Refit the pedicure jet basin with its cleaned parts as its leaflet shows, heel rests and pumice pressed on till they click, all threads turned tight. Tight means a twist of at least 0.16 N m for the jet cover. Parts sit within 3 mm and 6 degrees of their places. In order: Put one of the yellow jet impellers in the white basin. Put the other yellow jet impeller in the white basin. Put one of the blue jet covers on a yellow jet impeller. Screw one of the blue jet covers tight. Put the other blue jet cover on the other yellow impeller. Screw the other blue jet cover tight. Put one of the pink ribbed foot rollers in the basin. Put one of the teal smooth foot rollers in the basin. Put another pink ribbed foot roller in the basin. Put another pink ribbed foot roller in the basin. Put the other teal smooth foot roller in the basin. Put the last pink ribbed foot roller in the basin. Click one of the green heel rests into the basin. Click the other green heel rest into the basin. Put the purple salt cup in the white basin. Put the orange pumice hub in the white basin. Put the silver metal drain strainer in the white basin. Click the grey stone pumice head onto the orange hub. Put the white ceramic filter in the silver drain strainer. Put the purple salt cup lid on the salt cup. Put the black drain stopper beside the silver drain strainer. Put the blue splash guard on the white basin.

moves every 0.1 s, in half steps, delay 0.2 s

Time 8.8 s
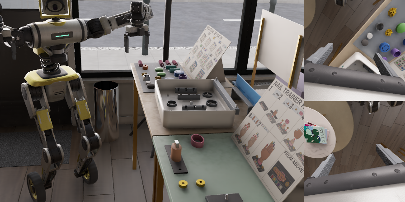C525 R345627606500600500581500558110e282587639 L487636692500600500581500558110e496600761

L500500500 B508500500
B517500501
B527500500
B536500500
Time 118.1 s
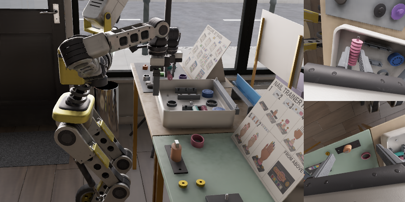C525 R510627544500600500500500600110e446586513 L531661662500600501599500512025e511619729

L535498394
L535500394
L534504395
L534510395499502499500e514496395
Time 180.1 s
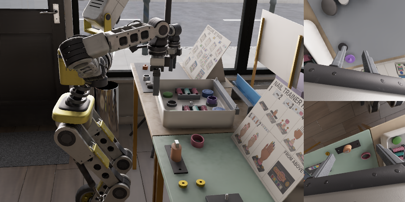C525 R510627544500600500500500600110e446586513 L533667716500600500535500594043e473623760

L444512593
L445512592500496500500
L445514592501494501500
L445514592501494501500
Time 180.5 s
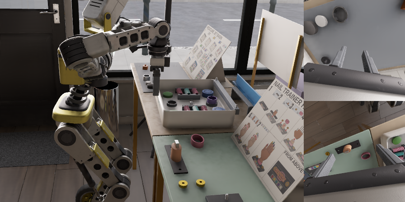C525 R510627544500600500500500600110e446586513 L520670736500600499532501595043e451620764

L445512592500494500500
L445512592500494500500
L448512586
L456510572503496500500
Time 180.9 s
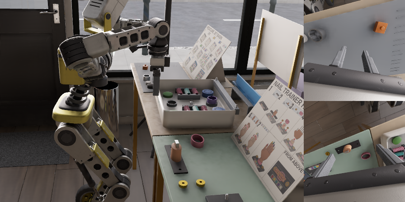C525 R510627544500600500500500600110e446586513 L508673757500600499527501596043e434616763

L468508555503494500500
L483504528
L494502508
hold
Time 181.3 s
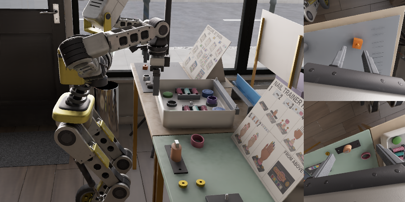C525 R510627544500600500500500600110e446586513 L499675771500600500524500597043e427614761

hold
L501536499500498500500
L501566499
L501558501
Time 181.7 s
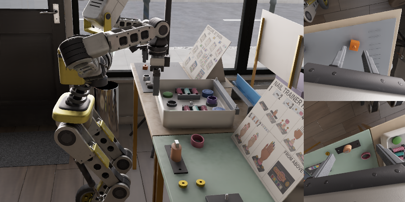C525 R510627544500600500500500600110e446586513 L499678771500600500524500597043e428614761

L501534501
L500514500
hold
L500500500
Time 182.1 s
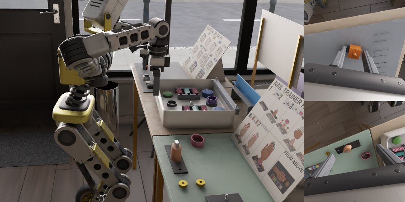C525 R510627544500600500500500600110e446586513 L499687771500600500523500597043e429614762

L500500500500498500477
hold
hold
hold
hold
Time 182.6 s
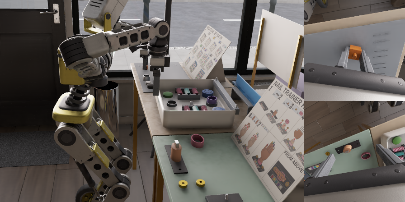C525 R510627544500600500500500600110e446586513 L499687771500600500522500597027e429614762

hold
L503478492500500500490
L508456480
L518448456500496500500
L528450432499494501500
L535458416499494501500
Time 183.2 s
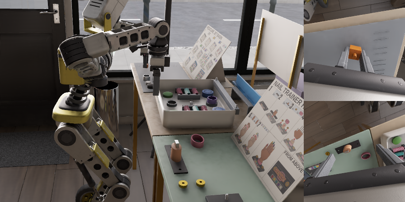C525 R510627544500600500500500600110e446586513 L500681768500600500522500598027e429614761

L538468408500494500500
L539478404500494500500
L539484404
L539486404497496500500
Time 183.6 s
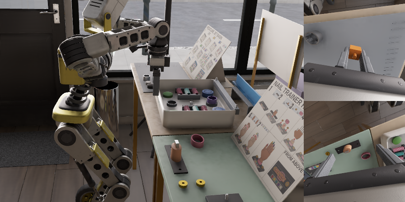C525 R510627544500600500500500600110e446586513 L508672749500600501517499599027e439616764

L539488404499494499500
L539488404500492500500e592520496
Re500500497 L541488402500494500500e598512487
L541488402500494500500
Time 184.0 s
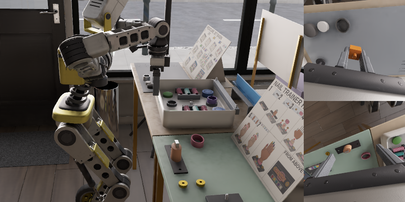C525 R510627544500600500500500600110e446586513 L517669728500600500513500599027e457621764

L539488404500494500500
L539488404497494500500
L539488404499494499500
L539488404500494500500
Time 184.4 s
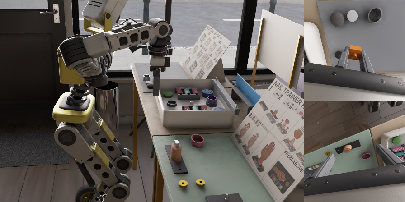C525 R510627544500600500500500600110e446586512 L526667706500600501509499600027e480624757

L539488404500494500500
L539488404499494499500
L541488402499494499500e575488425
L541488402499494499500
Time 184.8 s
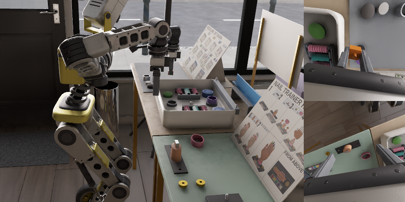C525 R510627544500600500500500600110e446586512 L535664685500600501504499600027e500625743

L539490404499496499500
L539492404499496499500
L539496404500494500500
L539506404500494500500
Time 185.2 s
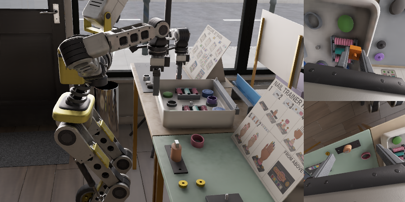C525 R510627544500600500500500600110e446586513 L544661664500600500500500600027e514622724

L539518407499494499500
L534538418499494499500
L530558433499494499500
L520562458499494499500
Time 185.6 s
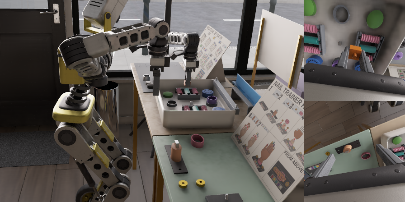C525 R510627544500600500500500600110e446586512 L552664643499600500495500600027e521623704

L510554482499496499500
L503532497499498499500
L501512501
hold
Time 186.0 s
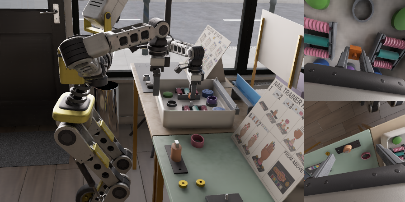C525 R510627544500600500500500600110e446586512 L556676635500600500491500600027e522628698

hold
L499504501e500496503
L499512501e501500499
L500524500e499510501
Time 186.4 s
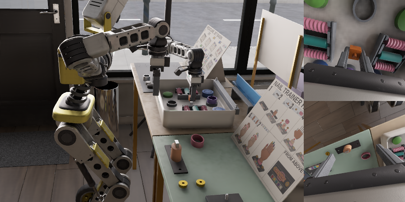C525 R510627544500600500500500600110e446586512 L556677635500600500491500600027e522628698

L500534500e499518499
L500524500e500510497
hold
hold
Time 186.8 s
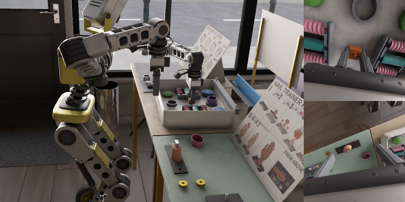C525 R510627544500600500500500600110e446586512 L556682635500600500491500600027e521631698

hold
L500500500500500500510
hold
hold
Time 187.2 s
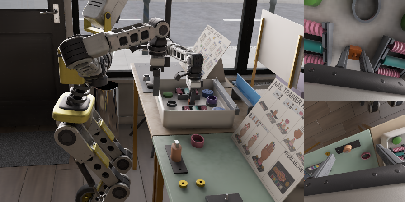C525 R510627544500600500500500600110e446586512 L556682635500600500491500600037e522630698

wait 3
L500476500
L497448503
L487430521
L476426541
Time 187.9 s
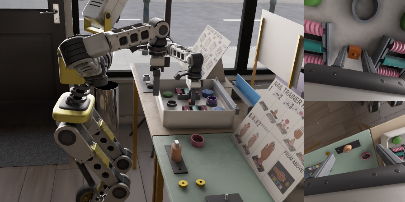C525 R510627544500600500500500600110e446586512 L556679635500600500491500600037e522628699

L462442564
L451466581
L445486589e469496593
L444500591e461502593
